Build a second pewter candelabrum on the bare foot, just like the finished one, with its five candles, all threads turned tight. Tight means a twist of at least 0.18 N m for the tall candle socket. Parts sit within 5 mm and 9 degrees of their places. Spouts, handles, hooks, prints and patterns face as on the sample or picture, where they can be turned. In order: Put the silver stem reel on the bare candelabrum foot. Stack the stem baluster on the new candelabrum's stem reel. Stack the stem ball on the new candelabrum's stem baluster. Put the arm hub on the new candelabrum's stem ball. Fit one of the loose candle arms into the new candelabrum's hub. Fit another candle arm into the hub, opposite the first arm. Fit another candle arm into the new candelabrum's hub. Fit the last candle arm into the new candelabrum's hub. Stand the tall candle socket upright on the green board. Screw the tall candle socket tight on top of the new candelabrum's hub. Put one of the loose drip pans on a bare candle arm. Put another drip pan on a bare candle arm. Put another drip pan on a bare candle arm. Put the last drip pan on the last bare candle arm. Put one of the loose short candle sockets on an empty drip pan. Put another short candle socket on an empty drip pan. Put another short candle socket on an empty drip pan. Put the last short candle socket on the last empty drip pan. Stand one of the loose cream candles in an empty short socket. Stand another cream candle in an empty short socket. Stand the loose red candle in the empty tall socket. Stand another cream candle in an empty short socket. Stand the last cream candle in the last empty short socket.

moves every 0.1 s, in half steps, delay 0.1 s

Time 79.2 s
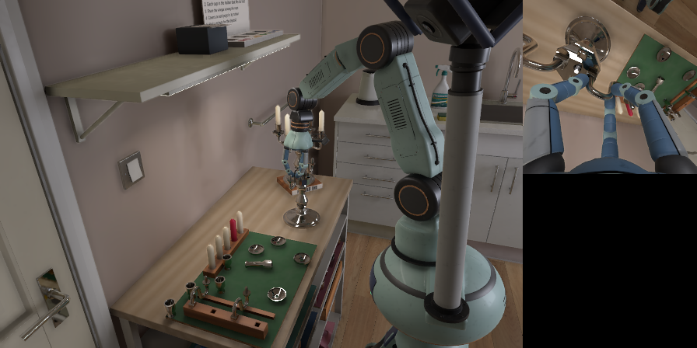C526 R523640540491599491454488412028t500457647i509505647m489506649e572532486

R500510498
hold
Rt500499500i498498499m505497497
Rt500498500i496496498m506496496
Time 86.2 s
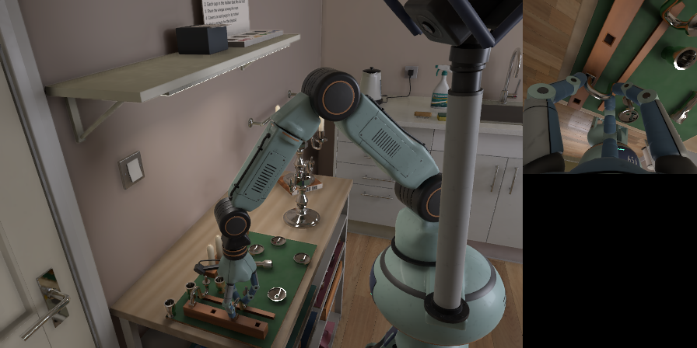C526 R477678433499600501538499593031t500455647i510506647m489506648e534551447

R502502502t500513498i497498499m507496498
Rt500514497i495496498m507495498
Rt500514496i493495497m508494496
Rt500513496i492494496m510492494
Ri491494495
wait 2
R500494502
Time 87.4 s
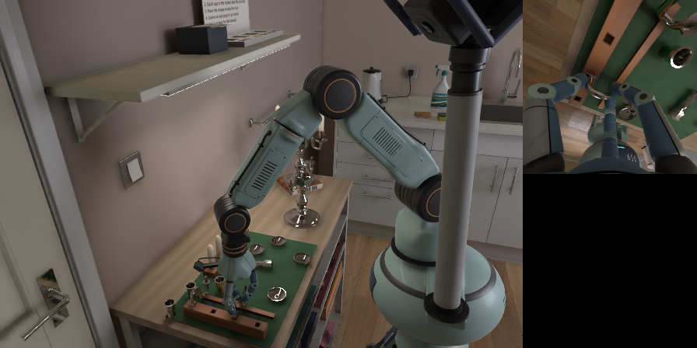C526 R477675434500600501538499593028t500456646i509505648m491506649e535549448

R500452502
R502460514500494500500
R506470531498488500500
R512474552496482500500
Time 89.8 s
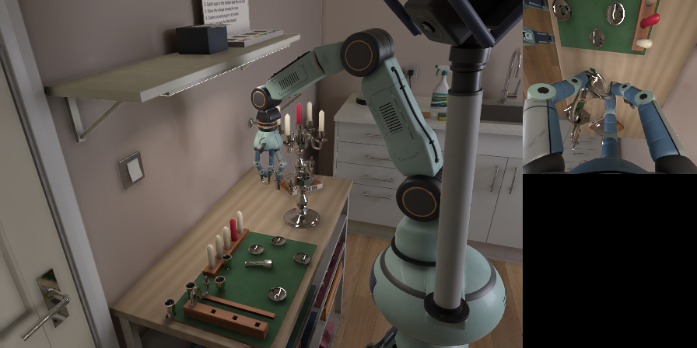C526 R501634535499600497430502571028t500457646i509506648m491507649e562536485

R546492584506470503500
R546500570506474501500
R542506554504480500500
R532510538504484500500
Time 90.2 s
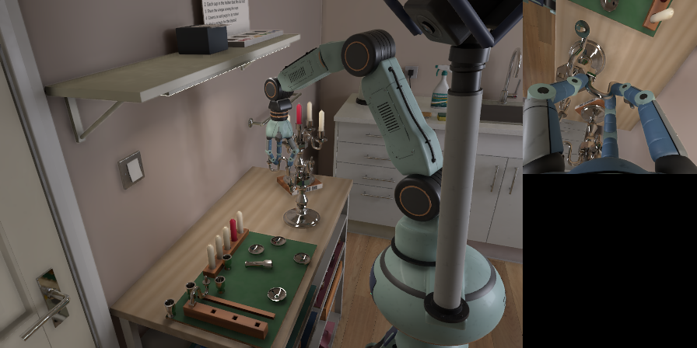C526 R511632553497600500416498554028t500457646i509506648m491507649e564537491

R523508525504490500500
R513504512502494500500
hold
hold
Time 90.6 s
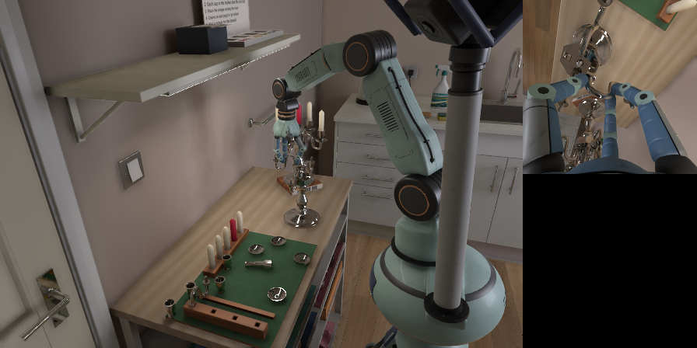C526 R516634559497600501411496546028t500457646i509506648m491507649e566538494

R500500500
hold
R502502498504504502500
R504506497505506505500
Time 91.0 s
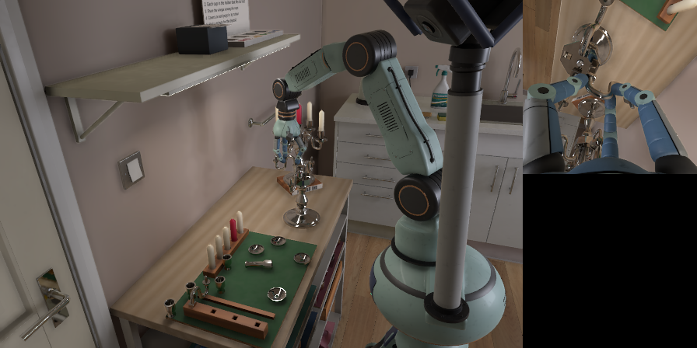C526 R516634559497600502411496546028t500457646i509506648m491507649e566538494

R504508497
R502508498502500502500
R500508500
R500510500
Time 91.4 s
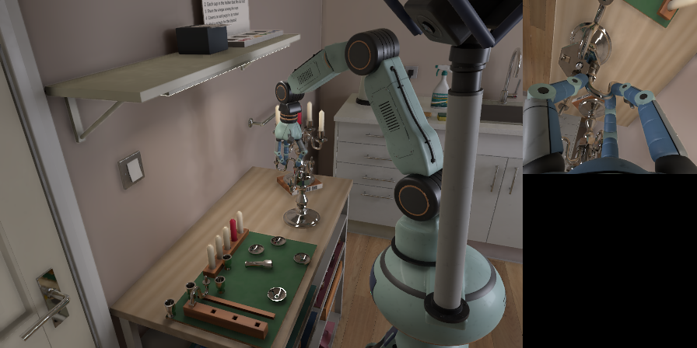C526 R517636559494600504413493548028t500457646i509506648m491507649e567537493

R500510500
R500510500
R500510500
R500510500
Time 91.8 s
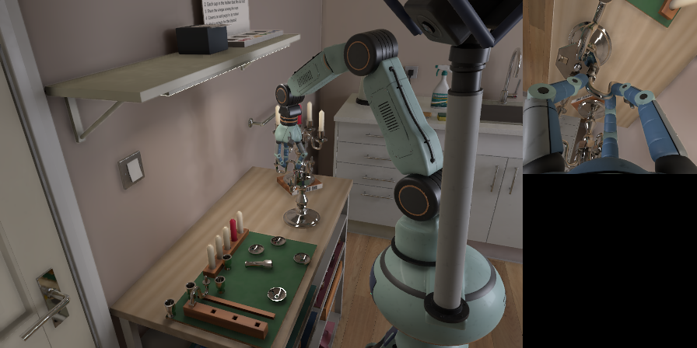C526 R517639559494600504413493548028t500457646i509506648m491507649e566537493

R500510500
R500508500
R500508500
R500510500
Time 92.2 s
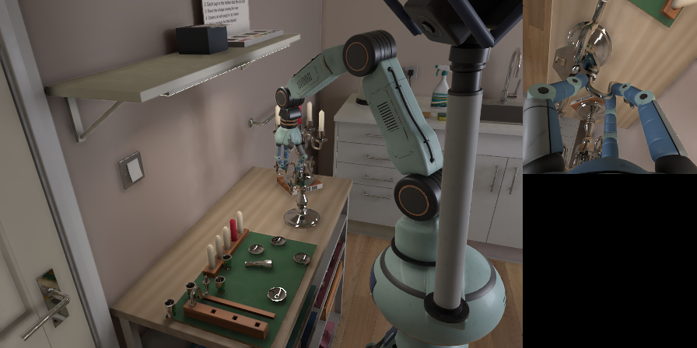C526 R517641559494600504412493548028t500457646i509506648m491507649e566538494

R500510500
R500508500
hold
R500498500
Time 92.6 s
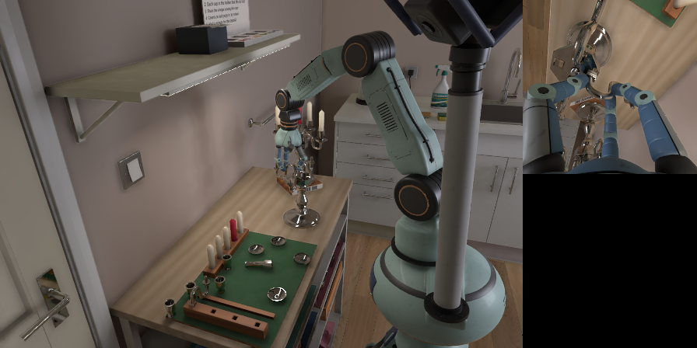C526 R516642559494600504412493548028t500457646i509506648m491507649e565538495

hold
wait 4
Rt500490500i505503500m495503500
Rt500485500
Rt500483500
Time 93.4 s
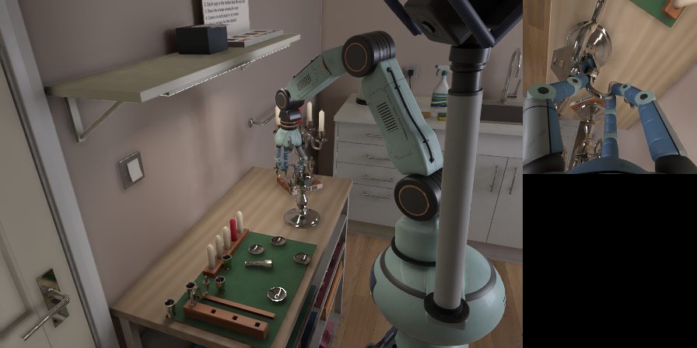C526 R517642559494600504412493548029t500456646i509506648m490507649e565538495

R500500498t500494500i505503500m495503500
R502502498t500501500i502501500m498501500
Rt500511500
Rt500517500
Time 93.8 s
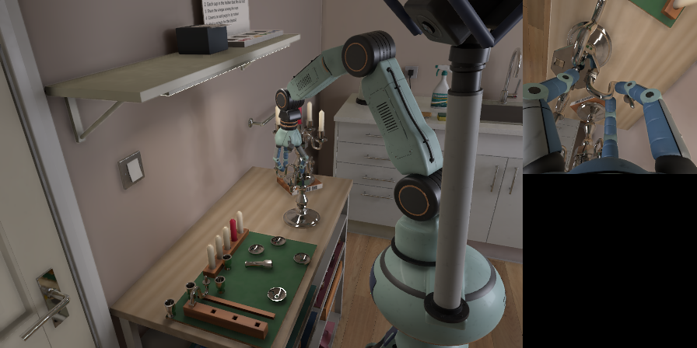C526 R517642559494600504412493548046t500444646i515509648m485510648e565538494

Rt500517499
Rt500509500
Rt500496500m500499499
Rt500488500
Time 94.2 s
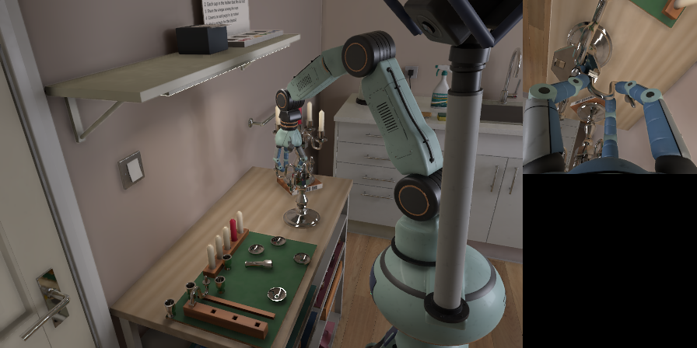C526 R517642559494600504412493548036t500459646i515509648m485510648e565538495

Rt500483500
Rt500491500i501500499
R500496500t500499500
R502482498t500501501m499500500
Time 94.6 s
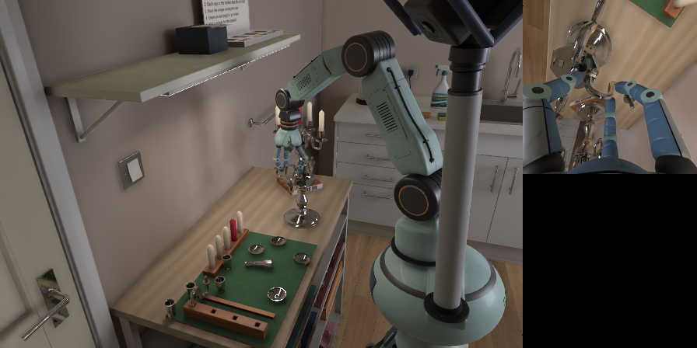C526 R516642559494600504413493548043t500448646i515509648m485509647e565538495

R502466498t500503501
R498456498500504500500m499500499
R495456493498506500500t500501500i501500500
R485468476498512500500
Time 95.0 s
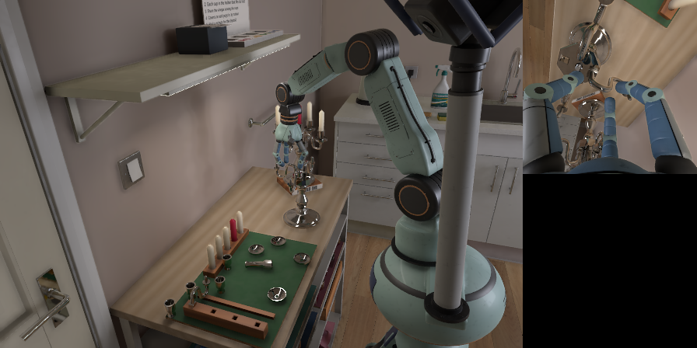C526 R517636559494600504413493549042t500450647i516509647m484509647e567537492

R473480456496518500500
R462492435494526499500
R453502420494532499500
R446512411494534497500
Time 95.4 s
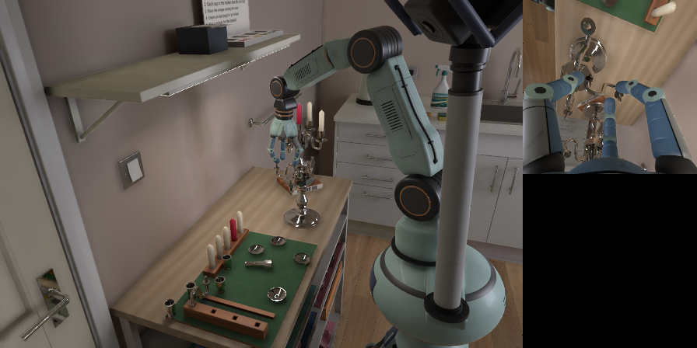C526 R511631550495600502420494560043t500450647i516509647m484509647e567535488

R443516406494536497500
R445520407494536499500
R445522407494536499500
R445524407496536500500
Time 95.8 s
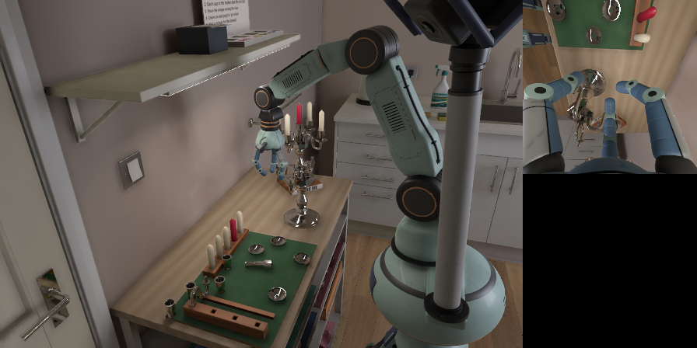C526 R500634530497600500439498579043t500450647i516509647m484509647e564534481

R445526407496534500500
R447528409496534498500
R446530411496534498500
R445530409498534500500
